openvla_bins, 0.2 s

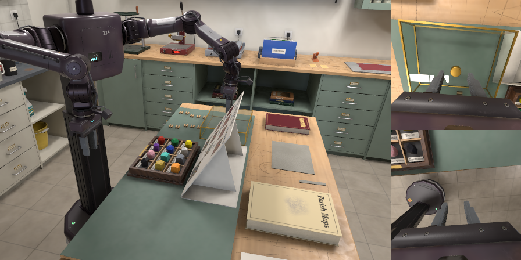R -361 64 993, -2 89 45, -23 43 -87, 36. L 165 -106 1424, -2 89 45, -28 43 -86, 52. Base. Camera 673, 2 -89 -45

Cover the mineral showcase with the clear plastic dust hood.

128 128 128 128 128 128 84 127 140 134 127 126 129 120 128 128 128
